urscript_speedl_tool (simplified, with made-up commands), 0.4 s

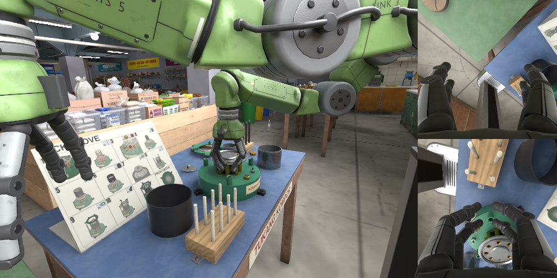R 53 263 604, 0 100 0, -95 0 30, 18, tips 18 -17 147, 18 16 147, -18 16 147, -18 -16 147. L -193 125 204, 0 100 0, -15 0 99, 126, tips 18 74 147, 18 -74 147, -18 -74 147, -18 74 147. Base. Camera 1186, -1 28 96, 100 4 0

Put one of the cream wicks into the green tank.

right: speedl(in_tool([0.096, 0.011, 0.011, 0.00, 0.01, 0.61]), a=5)
right: rq_move(218)
right: set_thumb([0.000, 0.000, 0.000])
right: set_index([0.000, 0.000, 0.000])
right: set_middle([0.000, 0.000, 0.000])
right: set_ring([0.000, 0.000, 0.000])
left: speedl(in_tool([0.003, -0.001, 0.002, 0.00, 0.00, 0.00]), a=5)
left: rq_move(0)
left: set_thumb([0.000, 0.000, 0.000])
left: set_index([0.000, 0.000, 0.000])
left: set_middle([0.000, 0.000, 0.000])
left: set_ring([0.000, 0.000, 0.000])
set_base([0.000, 0.000, 0.000])
